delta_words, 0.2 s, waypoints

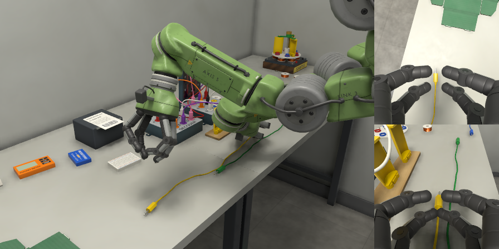R 216 521 1042, 41 54 73, 87 0 -49, 12, tips 18 -14 131, 18 14 130, -18 7 143, -18 -6 143. L -89 404 682, -23 88 -41, -87 0 49, 12, tips 18 14 131, 18 -14 130, -18 -16 146, -18 16 147. Base. Camera 560, 0 43 90, 100 0 0

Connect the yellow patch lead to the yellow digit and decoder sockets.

R left 4 up 22 near 4 tipnear 7 tipleft 3t500500499i500500500m500487492r500510495 L down 4 near 1 tipnear 3 tipleft 2 open 1t500501499i500500500m500500500 B500500500
